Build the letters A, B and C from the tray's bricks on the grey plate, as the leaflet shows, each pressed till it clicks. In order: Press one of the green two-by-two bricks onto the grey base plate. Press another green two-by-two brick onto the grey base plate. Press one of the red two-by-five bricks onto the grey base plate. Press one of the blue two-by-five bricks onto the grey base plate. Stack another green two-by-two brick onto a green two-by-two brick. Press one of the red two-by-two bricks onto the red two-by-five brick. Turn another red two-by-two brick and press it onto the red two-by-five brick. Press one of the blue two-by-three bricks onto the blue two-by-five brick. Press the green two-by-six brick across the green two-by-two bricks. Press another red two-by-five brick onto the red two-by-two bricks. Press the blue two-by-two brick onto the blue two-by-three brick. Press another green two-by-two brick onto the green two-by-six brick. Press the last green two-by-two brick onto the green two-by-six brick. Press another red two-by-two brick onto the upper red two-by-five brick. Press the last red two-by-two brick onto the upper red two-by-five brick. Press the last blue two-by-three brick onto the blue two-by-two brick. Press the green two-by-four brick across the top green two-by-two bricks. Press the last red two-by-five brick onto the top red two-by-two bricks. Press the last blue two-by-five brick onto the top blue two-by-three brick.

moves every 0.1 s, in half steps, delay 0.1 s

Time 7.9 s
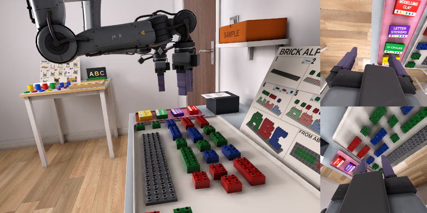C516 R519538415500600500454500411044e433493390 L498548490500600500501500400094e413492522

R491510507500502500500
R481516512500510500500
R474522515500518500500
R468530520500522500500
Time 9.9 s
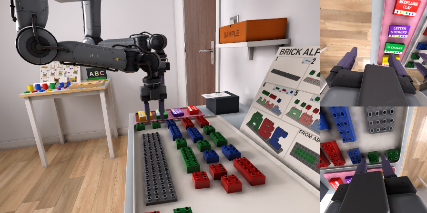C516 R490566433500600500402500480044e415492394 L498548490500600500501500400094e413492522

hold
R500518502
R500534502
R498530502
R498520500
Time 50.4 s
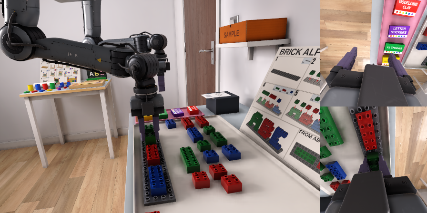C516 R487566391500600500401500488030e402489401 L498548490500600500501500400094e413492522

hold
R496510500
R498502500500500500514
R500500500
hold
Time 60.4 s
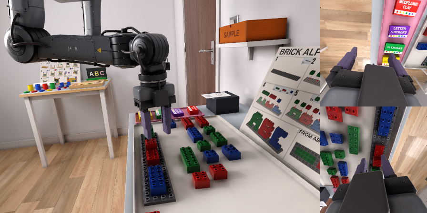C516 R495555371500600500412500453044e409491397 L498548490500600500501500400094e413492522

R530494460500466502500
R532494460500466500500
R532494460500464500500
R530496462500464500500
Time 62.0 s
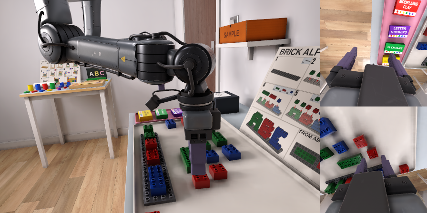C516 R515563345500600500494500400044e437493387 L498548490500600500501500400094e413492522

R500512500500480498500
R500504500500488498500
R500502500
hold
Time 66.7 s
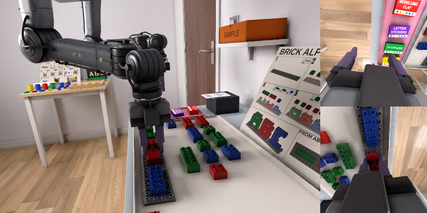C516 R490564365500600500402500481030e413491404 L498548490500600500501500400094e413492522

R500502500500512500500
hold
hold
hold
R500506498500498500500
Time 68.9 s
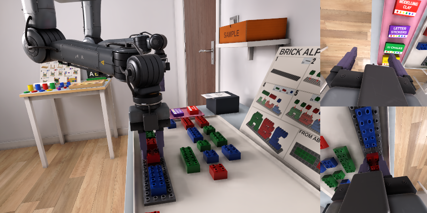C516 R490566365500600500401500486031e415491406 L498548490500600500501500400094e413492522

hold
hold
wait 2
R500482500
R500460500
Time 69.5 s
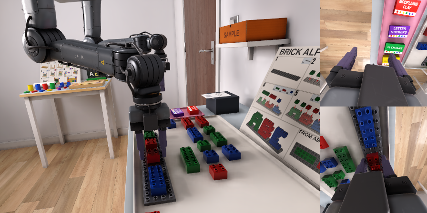C516 R490566365500600500401500486044e415491406 L498548490500600500501500400094e413492522

R500434500500498500500
R503418510
R511440543
R517474579500498500500
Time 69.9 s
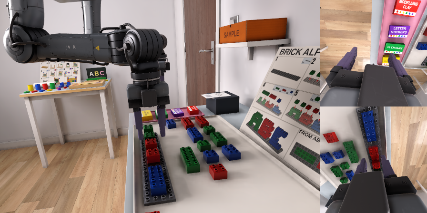C516 R491551367500600499401500486044e409491396 L498548490500600500501500400094e413492522

R519494596
R519500598502498500500
R521502596502498500500
R521504596
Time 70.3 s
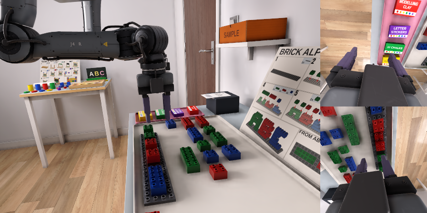C516 R495550388500600500401500484044e408491387 L498548490500600500501500400094e413492522

R521504596500498500500
R521502598
R521502598502498500500
R521502598502498500500
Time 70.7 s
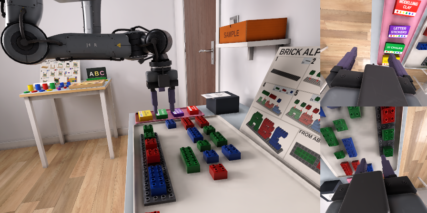C516 R500550409500600499401500483044e417492382 L498548490500600500501500400094e413492522

R521504596502498500500
R520512590502498500500
R513542565
R506570534500498500500
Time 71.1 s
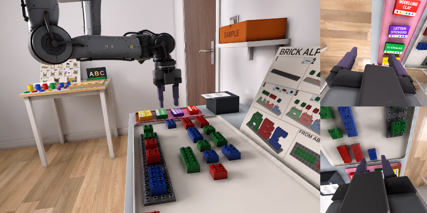C516 R505553430500600500402500481044e428493388 L498548490500600500501500400094e413492522

R499568512
R498548502502498500500
R500524500
R500508498
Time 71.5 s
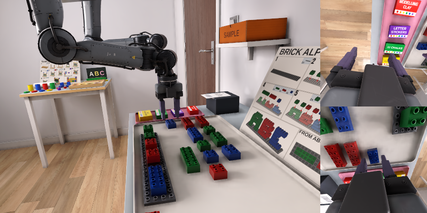C516 R505566433499600500402500480044e426493400 L498548490500600500501500400094e413492522

hold
hold
R500518500
R500534500
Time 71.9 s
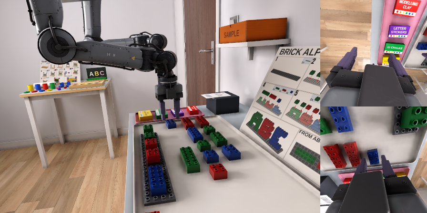C516 R505567432500600500402500480044e426493401 L498548490500600500501500400094e413492522

R498530502
R500520500
hold
R500502500
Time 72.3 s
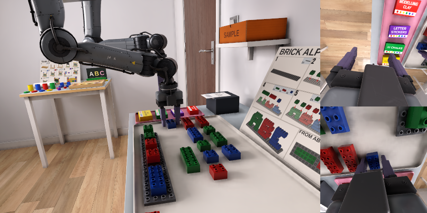C516 R505573432500600500402500480044e426492404 L498548490500600500501500400094e413492522

hold
R500500500498500500472
hold
hold
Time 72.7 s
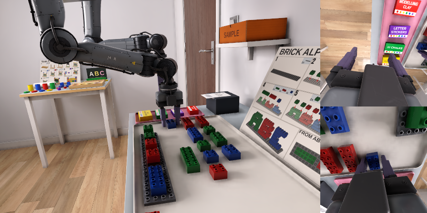C516 R505573432500600500402500480044e426492404 L498548490500600500501500400094e413492522

hold
hold
hold
hold
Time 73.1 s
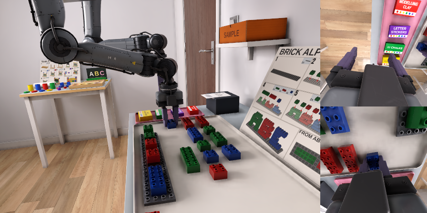C516 R505573432500600500402500480031e426492404 L498548490500600500501500400094e413492522

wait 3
R500482498
R499464490
R494456460500502500500
R488458433
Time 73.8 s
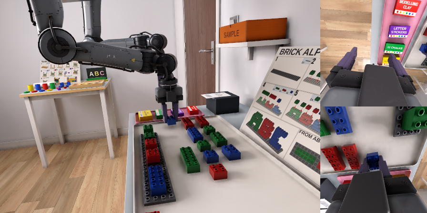C516 R505567431500600500402500480030e426493401 L498548490500600500501500400094e413492522

R486470413500502500500
R488482407
R485488405500502500500
R485490403
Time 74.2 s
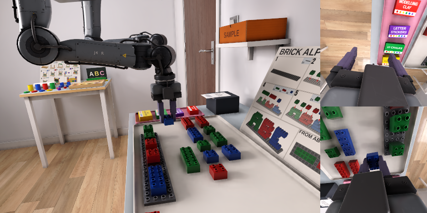C516 R502561411500600500402500482030e418493393 L498548490500600500501500400094e413492522

R485490403500502500500
R487490405498504500500
R487490405
R487490405500502500500
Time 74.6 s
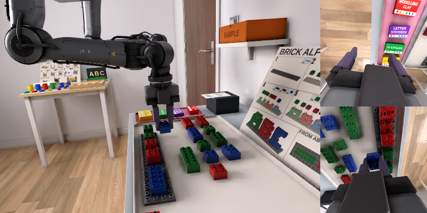C516 R498559390500600500401500484030e411492394 L498548490500600500501500400094e413492522

R485490405500502500500
R485490405
R487490403498502500500
R487492405
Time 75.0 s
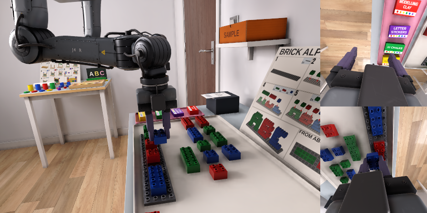C516 R495557368500600500401500485030e411491398 L498548490500600500501500400094e413492522

R486510413500502500500
R488530425500502500500
R495540454498502500500
R498538482498502500500
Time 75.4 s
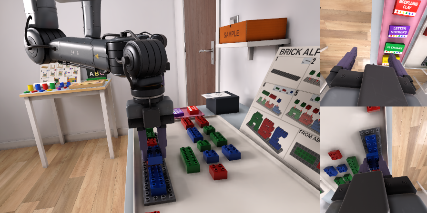C516 R492560350500600501401500487030e419492401 L498548490500600500501500400094e413492522

R500522496
R500506500
hold
hold
R502506500
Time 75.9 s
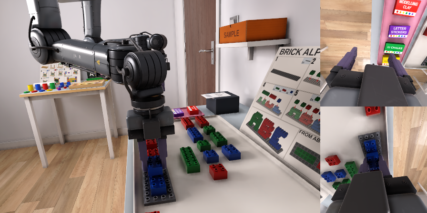C516 R492564349500600500401500487030e421493401 L498548490500600500501500400094e413492522

R502510502
R498506502
R494502505
R500502502
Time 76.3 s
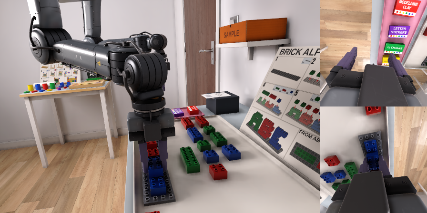C516 R492565349500600500401500487030e422493402 L498548490500600500501500400094e413492522

R508502499
R508504499
R502508500
R498518502
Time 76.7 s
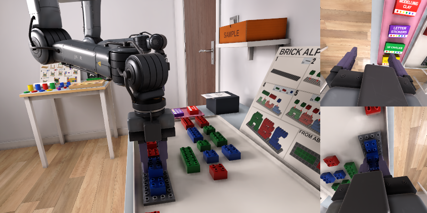C516 R492566349499600500401499487030e422493401 L498548490500600500501500400094e413492522

R496526502
R496522504
hold
hold
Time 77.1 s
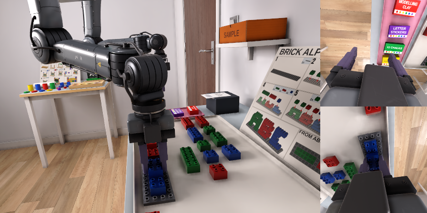C516 R492566349500600500401500487030e422492402 L498548490500600500501500400094e413492522

hold
R498510502
R500502500500500500514
R500500500
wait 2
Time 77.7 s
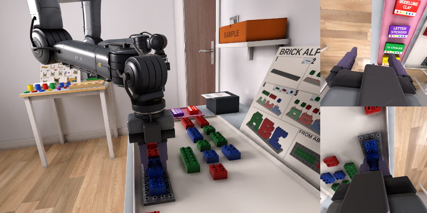C516 R492566349500600500401500487036e422493402 L498548490500600500501500400094e413492522

hold
hold
R500480500
R502458502500502500500
R511442507
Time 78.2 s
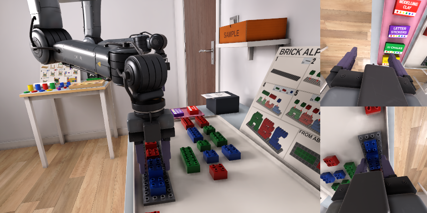C516 R492565350500600500401500487044e421493402 L498548490500600500501500400094e413492522

R524440519500502500500
R547476539
R564522553502502502500
R573542560
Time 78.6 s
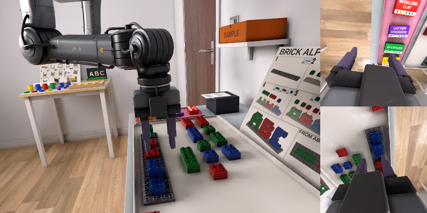C516 R498555354500600499401500489044e419493396 L498548490500600500501500400094e413492522

R571542556500502500500
R551538543
R529532525500502498500
R513518511
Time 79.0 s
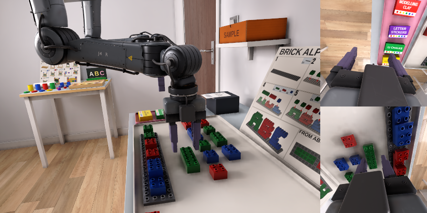C516 R511563365499600500401499490044e430493396 L498548490500600500501500400094e413492522

R502506504
hold
hold
R500518500
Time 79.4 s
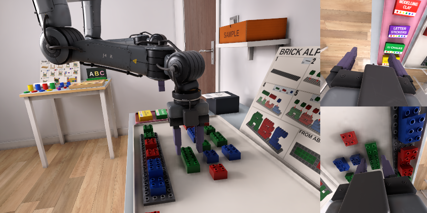C516 R514566367500600500400500491044e432493397 L498548490500600500501500400094e413492522

R500534500
R500530500
R500520500
R500510500
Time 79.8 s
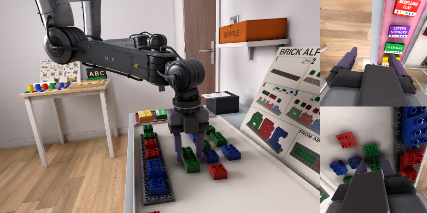C516 R514571367500600500400500491044e434493399 L498548490500600500501500400094e413492522

hold
hold
R500500500500500500472
hold
hold
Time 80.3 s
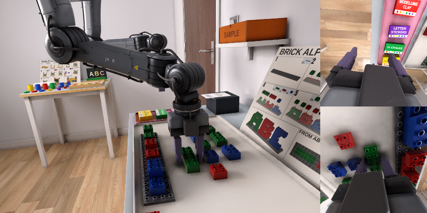C516 R514573367500600500400500491044e435493399 L498548490500600500501500400094e413492522

hold
hold
hold
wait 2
R498484502
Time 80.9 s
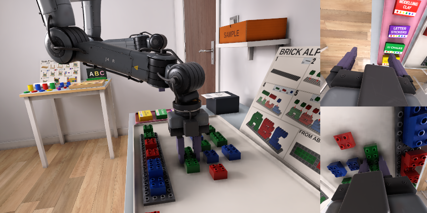C516 R514573367500600500400500491030e435493399 L498548490500600500501500400094e413492522

R493466507500498500500
R477454525
R461450545
R446462560500498502500
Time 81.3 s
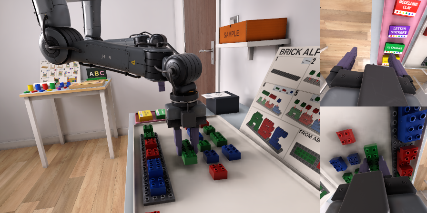C516 R513568369500600500400500490030e429493398 L498548490500600500501500400094e413492522

R439476567
R437482569500498500500
R437484569
R439486569
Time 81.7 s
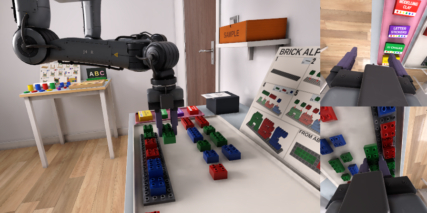C516 R499559384500600499401500489030e413492395 L498548490500600500501500400094e413492522

R443492565502498502500
R459504547
R477516527500498500500
R491512513
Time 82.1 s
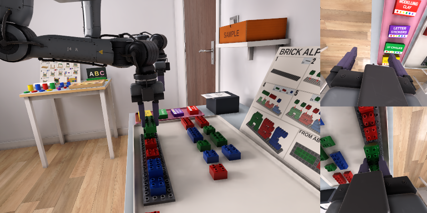C516 R487558397500600500401500488030e402489391 L498548490500600500501500400094e413492522

R498504504
hold
hold
R500504500
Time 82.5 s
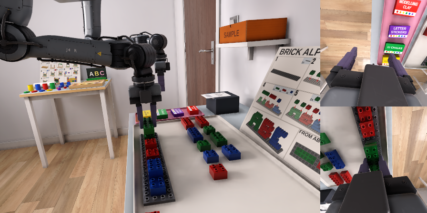C516 R486559399500600500401500487030e401489393 L498548490500600500501500400094e413492522

R498510500
R496508500
R494502499
R500502498
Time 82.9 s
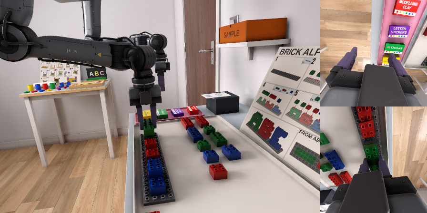C516 R486561399500600500401500487030e401488394 L498548490500600500501500400094e413492522

R508502497
R506504499
R502510500e493498509
R498520498e490496521
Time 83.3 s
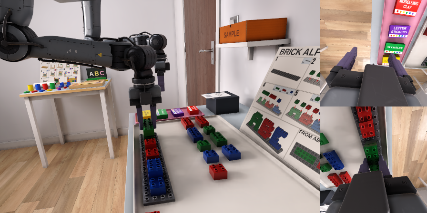C516 R485561399499600500401499487030e401489394 L498548490500600500501500400094e413492522

R494530499e493496531
R494530499e497498525
Re498500518
hold
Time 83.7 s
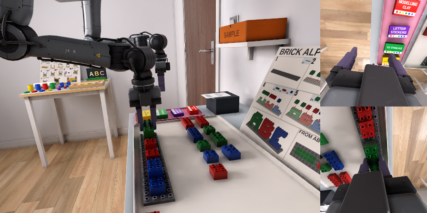C516 R485562399500600500401500487030e400488396 L498548490500600500501500400094e413491522

hold
R496514498
R498502500500500502514
R500500500
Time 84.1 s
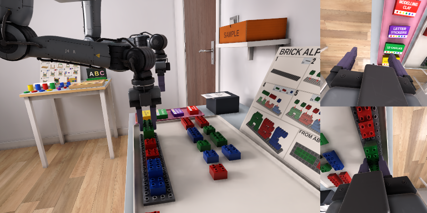C516 R485562399500600500401500487030e400488395 L498548490500600500501500400094e413492522

hold
hold
hold
hold
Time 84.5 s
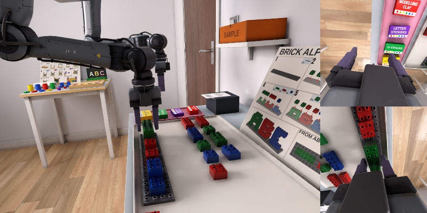C516 R485562399500600500401500487044e400488395 L498548490500600500501500400094e413492522

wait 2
R500482500
R502460500
R511440505
R520436518
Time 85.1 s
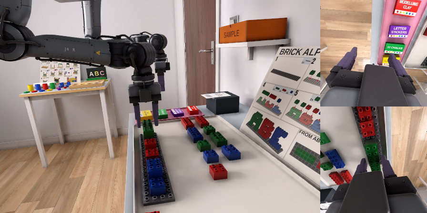C516 R486557399500600500401500487044e400488390 L498548490500600500501500400094e413492522

R540470538
R561512556500500500500
R570532567
R570534565
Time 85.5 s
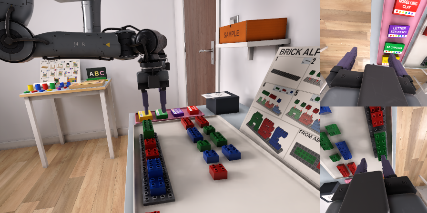C516 R494551407500600500401500487044e411491382 L498548490500600500501500400094e413492522

R569534561
R569534561
R568534565
R563532561
